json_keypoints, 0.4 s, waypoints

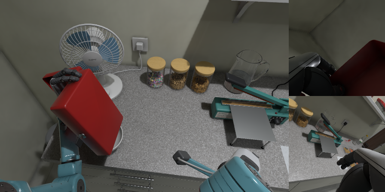R 477 7 312, 0 0 -100, 100 0 0, 96, tips 15 -12 123, 21 106 124, 4 106 125. L 333 453 368, 58 -61 54, 30 -46 -84, 0, tips 13 -39 123, 22 -51 124, 3 -51 124. Camera 252 19 762, 39 51 -77, 79 -61 -1
{"right": {"points": [477.4, 7.2, 431.9, 419.3, 7.1, 311.9, 535.3, 7.1, 311.8], "thumb": [15.0, -12.0, 123.1], "index": [21.2, 105.6, 124.3], "middle": [4.0, 106.3, 125.3]}, "left": {"points": [263.8, 526.6, 302.7, 335.9, 448.7, 359.5, 329.9, 457.8, 376.2], "thumb": [13.2, -38.7, 123.3], "index": [21.7, -50.6, 124.2], "middle": [3.4, -50.8, 124.2]}}

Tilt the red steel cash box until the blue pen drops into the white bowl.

{"right": {"points": [476.9, 6.3, 432.0, 418.9, 6.3, 312.0, 534.9, 6.3, 312.0]}, "left": {"points": [264.5, 524.6, 301.8, 334.6, 448.3, 363.1, 328.0, 457.9, 379.4], "thumb": [18.5, -72.5, 105.6], "index": [19.9, -37.1, 118.0], "middle": [4.6, -40.3, 118.2]}}
